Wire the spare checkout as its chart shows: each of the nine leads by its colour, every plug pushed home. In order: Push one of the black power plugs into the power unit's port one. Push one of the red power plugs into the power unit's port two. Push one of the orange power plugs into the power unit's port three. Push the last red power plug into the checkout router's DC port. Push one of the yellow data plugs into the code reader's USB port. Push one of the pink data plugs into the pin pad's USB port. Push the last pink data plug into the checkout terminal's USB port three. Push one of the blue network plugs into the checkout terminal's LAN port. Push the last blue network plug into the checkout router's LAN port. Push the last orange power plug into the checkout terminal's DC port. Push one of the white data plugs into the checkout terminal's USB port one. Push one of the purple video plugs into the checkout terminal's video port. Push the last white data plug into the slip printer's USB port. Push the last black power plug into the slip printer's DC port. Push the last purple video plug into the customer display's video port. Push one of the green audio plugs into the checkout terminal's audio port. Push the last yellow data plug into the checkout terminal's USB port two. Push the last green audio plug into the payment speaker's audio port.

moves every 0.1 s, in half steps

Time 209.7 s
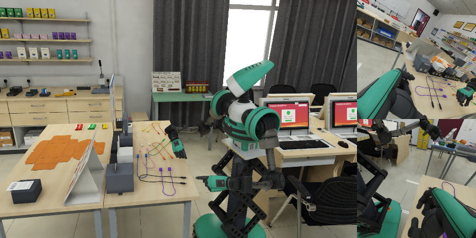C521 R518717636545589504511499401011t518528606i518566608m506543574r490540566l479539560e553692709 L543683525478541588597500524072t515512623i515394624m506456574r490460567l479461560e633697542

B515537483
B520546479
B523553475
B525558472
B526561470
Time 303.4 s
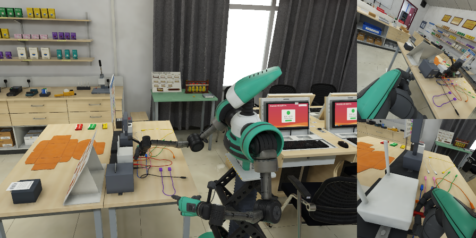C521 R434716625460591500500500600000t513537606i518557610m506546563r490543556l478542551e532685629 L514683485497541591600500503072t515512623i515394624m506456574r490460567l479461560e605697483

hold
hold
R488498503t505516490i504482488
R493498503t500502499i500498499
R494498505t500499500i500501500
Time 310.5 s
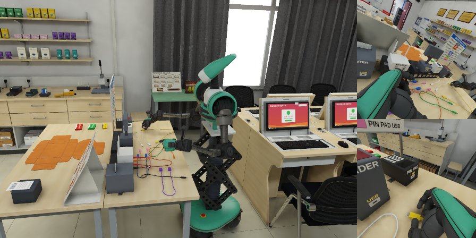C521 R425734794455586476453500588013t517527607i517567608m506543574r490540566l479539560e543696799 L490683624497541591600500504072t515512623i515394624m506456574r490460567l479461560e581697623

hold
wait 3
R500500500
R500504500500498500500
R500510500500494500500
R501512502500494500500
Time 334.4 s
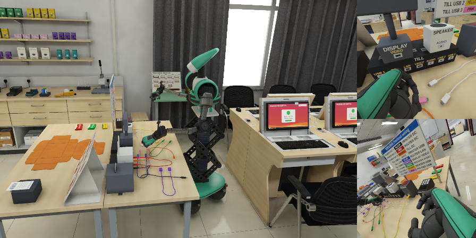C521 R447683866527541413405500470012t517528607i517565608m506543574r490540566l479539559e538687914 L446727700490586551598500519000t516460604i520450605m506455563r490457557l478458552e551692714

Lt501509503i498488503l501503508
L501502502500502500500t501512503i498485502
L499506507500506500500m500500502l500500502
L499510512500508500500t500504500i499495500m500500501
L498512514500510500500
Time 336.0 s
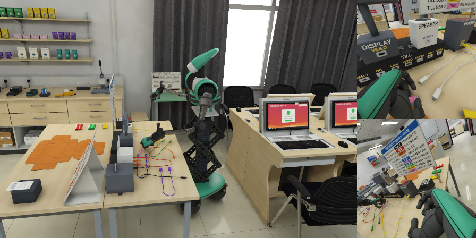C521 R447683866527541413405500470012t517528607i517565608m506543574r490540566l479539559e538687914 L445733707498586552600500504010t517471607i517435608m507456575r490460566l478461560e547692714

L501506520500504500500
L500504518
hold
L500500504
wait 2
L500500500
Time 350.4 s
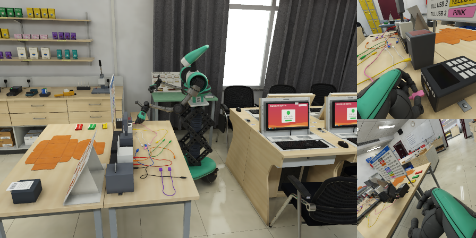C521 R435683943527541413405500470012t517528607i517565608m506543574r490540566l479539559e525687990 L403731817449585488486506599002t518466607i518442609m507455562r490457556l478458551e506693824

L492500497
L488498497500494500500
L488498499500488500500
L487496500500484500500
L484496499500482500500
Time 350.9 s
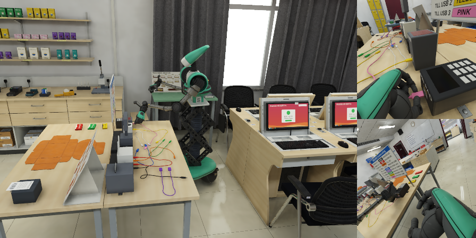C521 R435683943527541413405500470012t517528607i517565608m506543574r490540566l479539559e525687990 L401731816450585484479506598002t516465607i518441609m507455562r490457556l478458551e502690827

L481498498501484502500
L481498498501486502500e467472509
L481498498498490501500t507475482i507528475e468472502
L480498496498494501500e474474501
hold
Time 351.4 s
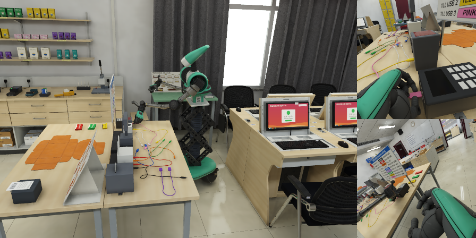C521 R435683943527541413405500470012t517528607i517565608m506543574r490540566l479539559e525687990 L399731816452585479468506595001t513464605i518440609m507455562r490457556l478458551e495685829

L488498497
Lt509475482i507528477
hold
hold
R492504488504506500500 L492498497t507480487i505523484
R486510476510512502500 L497498499t503493497i502509496
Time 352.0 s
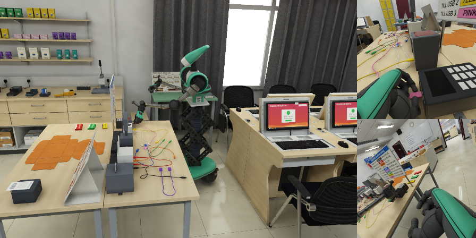C521 R434684942525543413404500473012t517528607i517565608m506543574r490540566l479539559e526687990 L399731816452585479468506595001t513464605i518440609m507455562r490457556l478458551e495685829

R479518457515522504500 L497498499t500501500i500499500
R473524440522532505500 L497496499
R469528426529540504500 L500492500t499502500i499497500
R464528417532544502500 L504490500t500503500i500497500
R464528413534544501500 L509484500t502507501i499494499m500501505r500501502l500501501
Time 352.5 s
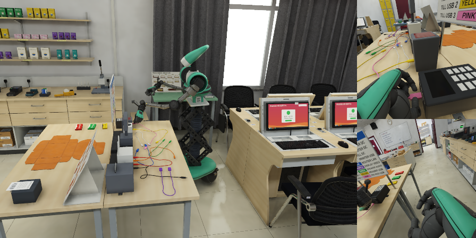C521 R425692925498562422400501503012t517528607i517565608m506543574r490540566l479539559e527687991 L399729816452585479468506595005t512467605i518437609m507455562r490457556l478458551e496685829

R464528413533546500500 L511474499t504506501i500496499m500501506r500502506l501502505
R462530412534548497500 L513466500500502500500m500500506r500501505l500502504
R456532406537552493500 L522448500501508502500t503501500m500500506r500501507l501501506
R454532400537554489500 L537430498500514504500m500500505
R460526408532548489500 L549412496499522507500t501500500m500501504r500501504l501500504
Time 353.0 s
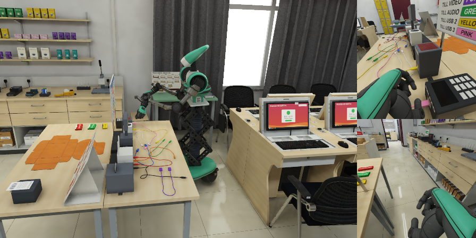C521 R413701903476583450411502545012t517528607i517565608m506543574r490540566l479539559e508697970 L405716816448584482475505597011t517472606i518434608m507456572r490460564l479461558e502690823

R470520424526540490500 L557402494499528507500l500500502e556524433
R479514448518528491500 L564394494500534509500m500500501r500500501e557516426
R486508467513518494500 L565396493499538512500e560510427
R493504486 L564410489500542513500e572506428
L562428486503546514500e583500424
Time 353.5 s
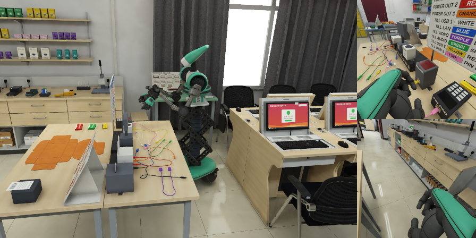C521 R408705893473590465421500561012t517528607i517565608m506543574r490540566l479539559e495697951 L419692815438579499503504600011t517472606i518434608m507456574r490460566l479461559e518694805

L559448480505554515500
L558468477506560517500
R502500499 L556486473509564518500
L554498474513566518500
L554502474515568517500
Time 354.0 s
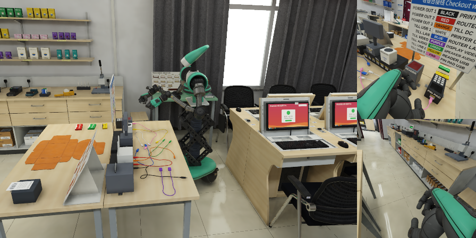C521 R408705893473590465421500561012t517528607i517565608m506543574r490540566l479539559e496697951 L435685809438566542558502581011t517472606i518434608m507456574r490460566l479461559e551687783

L552500475517566516500
L542498477515554513500e585388441
L532496480513542509500
L527500482512536506500
L526500481513536505500e516462488
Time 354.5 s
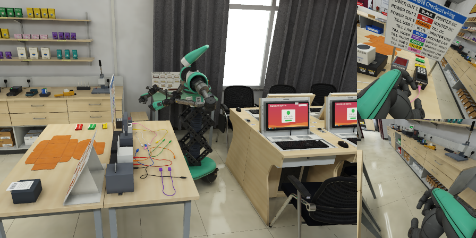C521 R408705893473590465421500561012t517528607i517565608m506543574r490540566l479539559e496697951 L446684806458556572587501549011t517472606i518434608m507456574r490460566l479461559e571662770

L528500480513538505500e508518512
L531496481516542506500e498550523
L532496484516546506500
L533496486515546504500
L531498487512542503500
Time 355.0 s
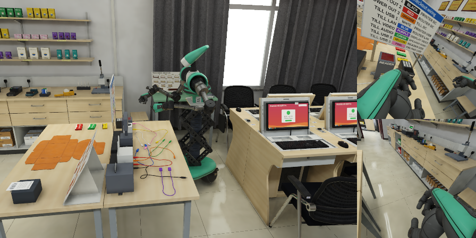C521 R408705893473590465421500561012t517528607i517565608m506543574r490540566l479539559e495698951 L455683801487544589599500515011t517472606i518434608m507456574r490460566l479461559e570669773

L524500490510532502500
L515500495506520499500
hold
hold
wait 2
B500501500
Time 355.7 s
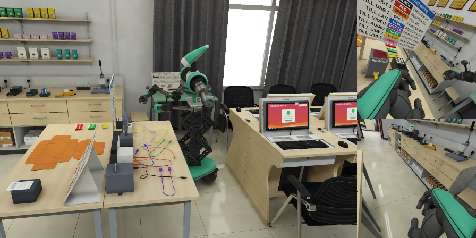C521 R408705893473590465421500561012t517528607i517565608m506543574r490540566l479539559e495698951 L458683800498541591600500503011t517472606i518434608m507456574r490460566l479461559e566671773

B500505500
B500509500
B500513500
B500517500
L501500497 B500521500
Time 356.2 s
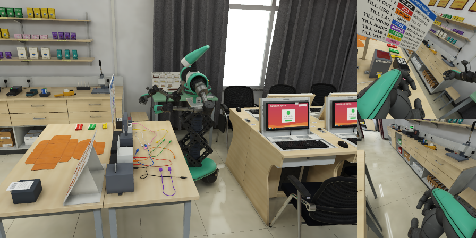C521 R409705888473590465421500561012t517528607i517565608m506543574r490540566l479539559e496698946 L459683796498541591600500503011t517472606i518434608m507456574r490460566l479461559e567671767

B500525500
B500529500
B500533500
B500536500
B500539500
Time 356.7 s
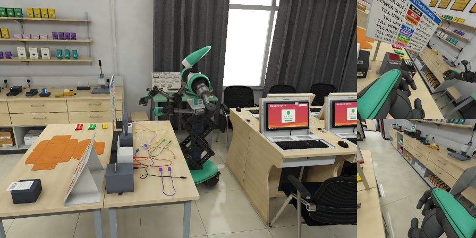C521 R412705873473590465421500561012t517528607i517565608m506543574r490540566l479539559e499698931 L462683780498541591600500503011t517472606i518434608m507456574r490460566l479461559e569671752

B500542500
B500546500
B500549500
B500551500
B500553500
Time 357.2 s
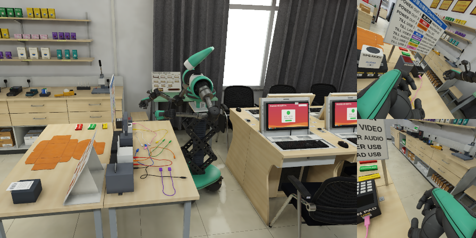C521 R416705849473590465421500561012t517528607i517565608m506543574r490540566l479539559e503698907 L466683756498541591600500503011t517472606i518434608m507456574r490460566l479461559e573671728

B500555500
B500557500
B500559500
B500561500
B500562500
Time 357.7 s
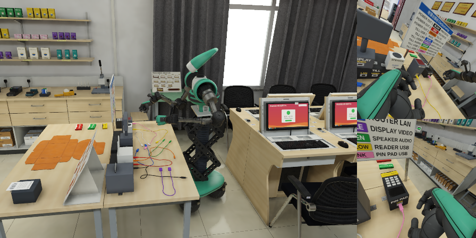C521 R421705820473590465421500561012t517528607i517565608m506543574r490540566l479539559e508698877 L471683727498541591600500503011t517472606i518434608m507456574r490460566l479461559e578671699

B500562500
B500562500
B500563500
B500563500
B500563500
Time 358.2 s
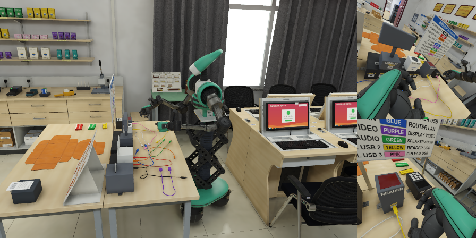C521 R426705787473590465421500561012t517528607i517565608m506543574r490540566l479539559e513698845 L476683694498541591600500503011t517472606i518434608m507456574r490460566l479461559e584671667

B500562500
B500562500
B500560500
B500559500
B500557500
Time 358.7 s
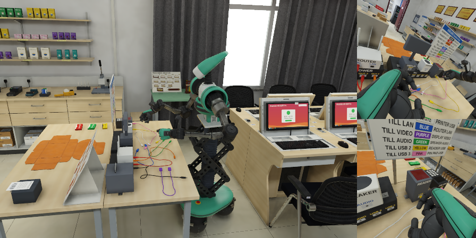C521 R431705756473590465421500561012t517528607i517565608m506543574r490540566l479539559e518698814 L481683663498541591600500503011t517472606i518434608m507456574r490460566l479461559e589671635

B500556500
B500553501
B500551501
B500548500
B500545499
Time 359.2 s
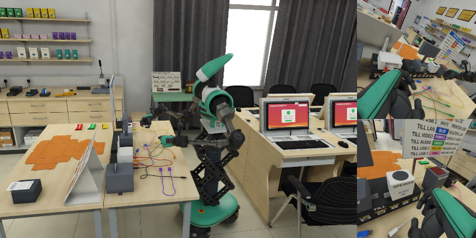C521 R435705731473590465420500561012t517528607i517565608m506543574r490540566l479539559e523698787 L485683638498541591600500503011t517472606i518434608m507456574r490460566l479461559e593671608

B500542500
B500539500
B500536500
B500533500
B500529500
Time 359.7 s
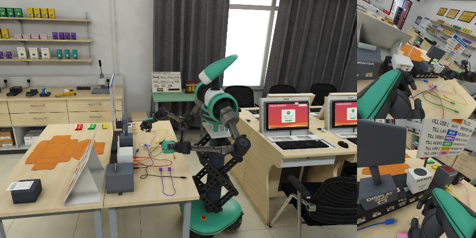C521 R439705709473590465421500561012t517528607i517565608m506543574r490540566l479539559e526698767 L489683616498541591600500503011t517472606i518434608m507456574r490460566l479461559e597671589

B500525500
B500521500
B500517500
B500512500
B500508500
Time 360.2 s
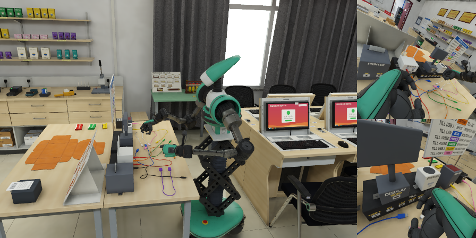C521 R441705699473590465421500561012t517528607i517565608m506543574r490540566l479539559e528698757 L491684606498541591600500503011t517472606i518434608m507456574r490460566l479461559e598671578

B500504500
hold
hold
R500512504
R501526506
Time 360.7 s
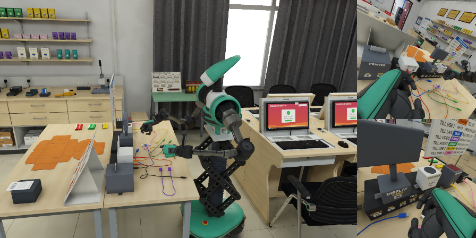C521 R441705698473590465421500561012t517528607i517565608m506543574r490540566l479539559e528698756 L491683605498541591600500503011t517472606i518434608m507456574r490460566l479461559e599671577

R501548511
R501568515
R500584518
R499590516
R501580511e521504516
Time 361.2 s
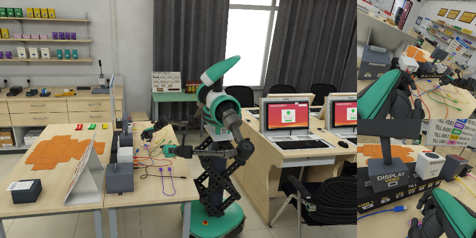C521 R441723702474590465421500561012t517528607i517565608m506543574r490540566l479539559e535700760 L491683605498541591600500503011t517472606i518434608m507456574r490460566l479461559e599671577

R501564506
R499542503
R500526500
R502512499
hold
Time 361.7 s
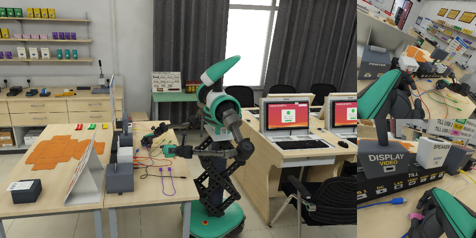C521 R441734703473590465421500561012t517528607i517565608m506543574r490540566l479539559e538701761 L491683605498541591600500503011t517472606i518434608m507456574r490460566l479461559e599671578

hold
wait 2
R498500501501498502500
R497502499507498510500
R496506500514496520500
R497508499515496522500
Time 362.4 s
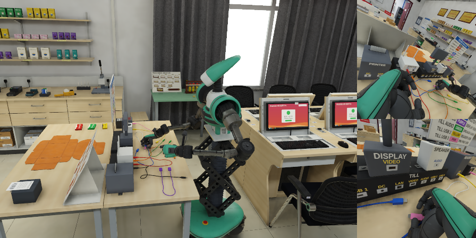C521 R440735703466589471420489559012t517528607i517565608m506543574r490540566l479539559e538701761 L491683605498541591600500503011t517472606i518434608m507456574r490460566l479461559e599671578

R498510501509498514500
R500510500
R500508500
R500506500
R500506500
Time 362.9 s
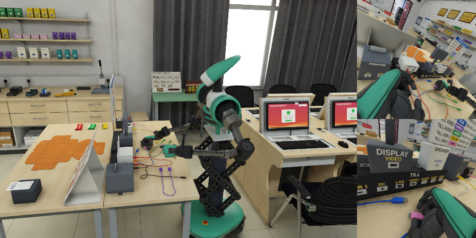C521 R440737703463589473420484558012t517528607i517565608m506543574r490540566l479539559e539701761 L491683605498541591600500503011t517472606i518434608m507456574r490460566l479461559e599671578

R500506500
R500498500
R500498500t500501500
hold
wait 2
Rt500500499
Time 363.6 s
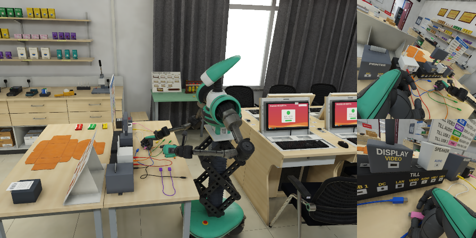C521 R440737703463589472420485558011t518528607i517565608m506543574r490540566l479539559e539701761 L491683605498541591600500503011t517472606i518434608m507456574r490460566l479461559e599671578

hold
R500502500498500496500
R500502500496500495500
R500502500
R500504500499502498500
hold
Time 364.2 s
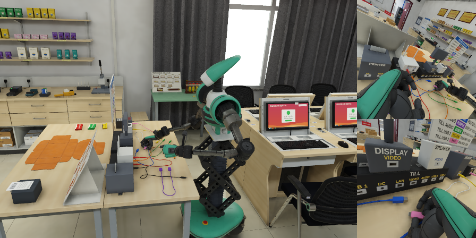C521 R440737703465589471420487558011t518528606i517565608m506543574r490540566l479539559e539701761 L491683605498541591600500503011t517472606i518434608m507456574r490460566l479461559e599671578

R500500500500500500500t500500501
hold
hold
Rr499500500
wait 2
R500500500t499499500
Rt500502500i501497500
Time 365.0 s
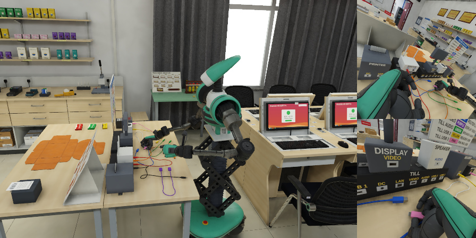C521 R440737703465589471420488559011t517528606i517565608m506543574r490540566l478539560e539701761 L491683605498541591600500503011t517472606i518434608m507456574r490460566l479461559e599671578

Rt500505500i501495500r501500500
Ri501494500
Ri500494500
Ri501494500
Rt500499499i500499499
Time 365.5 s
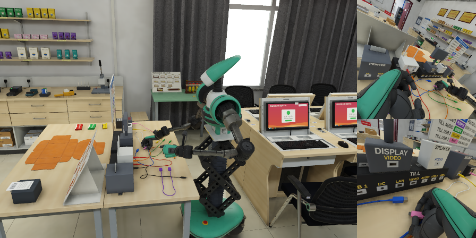C521 R440737703465589471420488559004t518532607i519558609m506543574r490540566l479539560e539701761 L491683605498541591600500503011t517472606i518434608m507456574r490460566l479461559e599671578

Rt501509495i502490494m500500499r500500499l500500499
Rt502521488i504480486m500500497r500500497l501500497
Rt504528481i506474479
Rm500500497r500500497l501501497
R500502500t503525483i506476482m500500497r500500497l501501497
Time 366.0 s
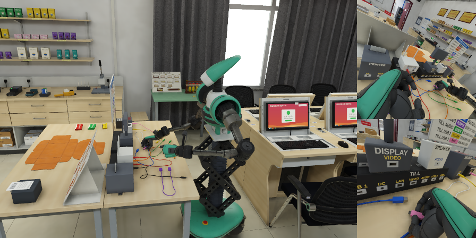C521 R440737703465589471420488558002t519533607i519558608m506543570r491540563l479539556e539701761 L491683605498541591600500503011t517472606i518434608m507456574r490460566l479461559e599671578

Rt501522486i504479485m500500497
R500500500t500521487m500500497r500500497l500500498
Rt501523484i506477483m500500497l500500498
Ri505477483m500500497r499500497l500500498
R500496500t500521486i504479485m500500497l500501498
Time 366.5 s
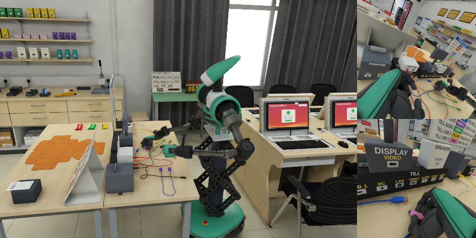C521 R440737703465589471420488558002t520533607i518557609m507543565r490540559l479540553e539701761 L491683605498541591600500503011t517472606i518434608m507456574r490460566l479461559e599671578

R500490500r500501498
R500478500t500520487i504480486m500501498r500501498l500501499
R501466502500502500500t499515490i503484490m500501498l500501499
R500448504t499514491i502485491r500501499
R498432510499504498500m500501499l500501499
